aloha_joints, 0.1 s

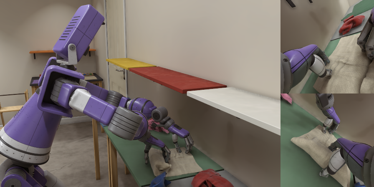R joints 98 59 -102 126 24 -67 88, 455 -181 20, 0 0 -100, 100 -3 0, 75, tips 15 4 125, 21 93 126, 4 95 125, -13 94 122. L joints 90 5 -76 58 58 -35 3, 625 -135 19, 13 -16 -98, -63 75 -20, 22, tips 15 -28 124, 21 -65 125, 4 -65 125, -12 -66 122. Torso joints 400. Base. Camera 17 -1287 605, 31 93 -22, 95 -32 -2
[1.563, 0.084, -1.334, 1.015, 1.005, -0.606, 0.053, 0.23, 0.015, -0.028, 0.124, 0.021, -0.065, 0.125, 0.004, -0.065, 0.125, -0.012, -0.066, 0.122, 1.709, 1.025, -1.781, 2.196, 0.418, -1.166, 1.533, 0.78, 0.015, 0.004, 0.125, 0.021, 0.093, 0.126, 0.004, 0.095, 0.125, -0.013, 0.094, 0.122, 0.400, 0.000, 0.000, 0.000]

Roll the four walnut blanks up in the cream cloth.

[1.559, 0.083, -1.335, 1.009, 1.006, -0.599, 0.049, 0.24, 0.016, -0.027, 0.125, 0.021, -0.066, 0.125, 0.004, -0.065, 0.125, -0.012, -0.066, 0.122, 1.710, 1.022, -1.778, 2.187, 0.422, -1.167, 1.534, 0.60, 0.015, 0.014, 0.125, 0.021, 0.085, 0.126, 0.004, 0.083, 0.125, -0.013, 0.082, 0.122, 0.400, 0.000, 0.000, 0.000]
